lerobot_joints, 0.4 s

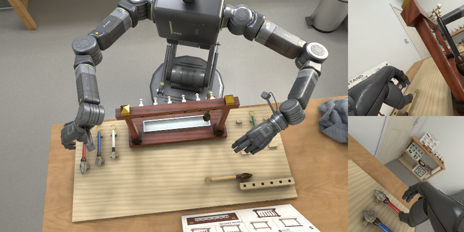R joints 111 25 -85 53 53 -100 87, 715 -307 106, 0 0 -100, 41 -91 0, 31, tips 15 24 124, 24 70 126, 6 70 125, -10 40 66, -21 39 59. L joints 87 72 -65 94 128 -36 -36, 614 289 138, 36 -47 -81, -65 50 -58, 23, tips 15 -28 124, 23 -66 125, 6 -66 125, -10 -40 66, -22 -39 60. Torso joints 131. Base. Camera 957 131 1090, -40 -10 -91, -20 98 -2
{"right_j1.pos": 110.9, "right_j2.pos": 24.7, "right_j3.pos": -85.0, "right_j4.pos": 52.6, "right_j5.pos": 52.6, "right_j6.pos": -100.4, "right_j7.pos": 87.3, "right_grip.pos": 33, "right_thumb_x.pos": 14.6, "right_thumb_y.pos": 23.7, "right_thumb_z.pos": 124.3, "right_index_x.pos": 23.5, "right_index_y.pos": 70.4, "right_index_z.pos": 125.8, "right_middle_x.pos": 6.5, "right_middle_y.pos": 69.7, "right_middle_z.pos": 125.5, "right_ring_x.pos": -9.8, "right_ring_y.pos": 40.2, "right_ring_z.pos": 65.9, "right_little_x.pos": -21.4, "right_little_y.pos": 39.3, "right_little_z.pos": 59.1, "left_j1.pos": 87.5, "left_j2.pos": 71.9, "left_j3.pos": -64.9, "left_j4.pos": 93.9, "left_j5.pos": 127.8, "left_j6.pos": -35.9, "left_j7.pos": -36.5, "left_grip.pos": 24, "left_thumb_x.pos": 14.9, "left_thumb_y.pos": -27.9, "left_thumb_z.pos": 124.4, "left_index_x.pos": 23.5, "left_index_y.pos": -65.7, "left_index_z.pos": 125.1, "left_middle_x.pos": 6.1, "left_middle_y.pos": -65.9, "left_middle_z.pos": 125.1, "left_ring_x.pos": -9.9, "left_ring_y.pos": -40.1, "left_ring_z.pos": 66.1, "left_little_x.pos": -21.6, "left_little_y.pos": -38.9, "left_little_z.pos": 59.9, "t1.pos": 131.5, "forward.pos": 0.0, "left.pos": 0.0, "turn_left.pos": 0.0}

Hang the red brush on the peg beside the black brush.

{"right_j1.pos": 107.6, "right_j2.pos": 17.6, "right_j3.pos": -85.4, "right_j4.pos": 39.4, "right_j5.pos": 50.3, "right_j6.pos": -98.0, "right_j7.pos": 90.3, "right_grip.pos": 33, "right_thumb_x.pos": 14.7, "right_thumb_y.pos": 23.4, "right_thumb_z.pos": 124.4, "right_index_x.pos": 23.6, "right_index_y.pos": 70.6, "right_index_z.pos": 125.9, "right_middle_x.pos": 6.5, "right_middle_y.pos": 69.8, "right_middle_z.pos": 125.5, "right_ring_x.pos": -9.9, "right_ring_y.pos": 40.2, "right_ring_z.pos": 65.9, "right_little_x.pos": -21.5, "right_little_y.pos": 39.3, "right_little_z.pos": 59.0, "left_j1.pos": 87.5, "left_j2.pos": 71.9, "left_j3.pos": -64.9, "left_j4.pos": 94.0, "left_j5.pos": 127.8, "left_j6.pos": -35.9, "left_j7.pos": -36.5, "left_grip.pos": 23, "left_thumb_x.pos": 15.3, "left_thumb_y.pos": -28.6, "left_thumb_z.pos": 124.3, "left_index_x.pos": 23.5, "left_index_y.pos": -65.7, "left_index_z.pos": 125.1, "left_middle_x.pos": 6.1, "left_middle_y.pos": -66.0, "left_middle_z.pos": 125.0, "left_ring_x.pos": -9.2, "left_ring_y.pos": -40.0, "left_ring_z.pos": 65.7, "left_little_x.pos": -21.0, "left_little_y.pos": -39.2, "left_little_z.pos": 60.3, "t1.pos": 131.6, "forward.pos": 0.1, "left.pos": -0.1, "turn_left.pos": 0.0}
